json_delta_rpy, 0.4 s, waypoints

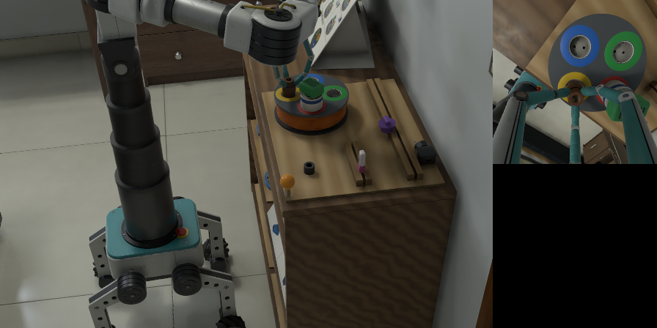R 432 -107 116, -4 -8 -100, 16 -98 8, 21, tips 0 -15 199, 15 9 199, -15 10 199. Base. Camera 113 -1674 1174, 9 76 -64, 99 -16 -5

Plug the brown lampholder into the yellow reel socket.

{"arm": {"position": {"x": 0.6, "y": -0.1, "z": -3.5}, "grip": 0.04, "thumb": {"thumb_x": 0.0, "thumb_y": 19.0, "thumb_z": -7.0}, "index": {"index_x": -30.1, "index_y": -15.1, "index_z": -14.0}, "middle": {"middle_x": 29.1, "middle_y": -15.1, "middle_z": -13.1}}, "base": {"forward": -0.1, "left": 0.1, "turn_left": 0.0}}
